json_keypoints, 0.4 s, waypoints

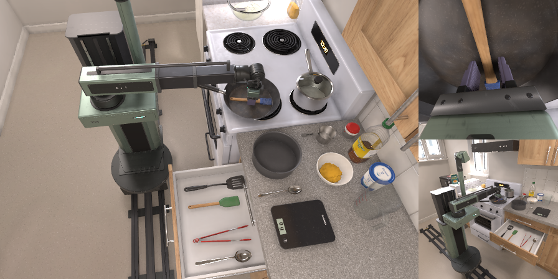R 93 685 334, 0 0 -100, -97 23 0, 38. Camera 956 349 1423, -51 7 -85, 14 99 0
{"arm": {"points": [92.7, 684.9, 453.5, 120.7, 678.5, 333.5, 64.5, 692.0, 333.5]}}

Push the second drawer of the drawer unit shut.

{"arm": {"points": [92.7, 684.8, 515.0, 120.7, 678.4, 395.0, 64.5, 691.9, 395.1]}}
